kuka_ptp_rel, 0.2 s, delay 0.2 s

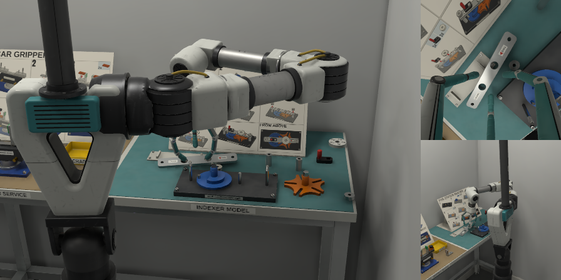R joints 92 69 -89 128 -102 85 58, 428 -242 47, 21 -3 -98, -98 -3 -21, 61, tips 0 -37 199, 32 18 199, -32 19 199. Torso joints 315. Base. Camera -999 -286 766, 90 0 -43, -1 -100 -2

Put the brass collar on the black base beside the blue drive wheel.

PTP_REL {A1 -0.26, A2 0.02, A3 -0.15, A4 -0.11, A5 -0.31, A6 -0.28, A7 -0.07}
GRIP(61.6)
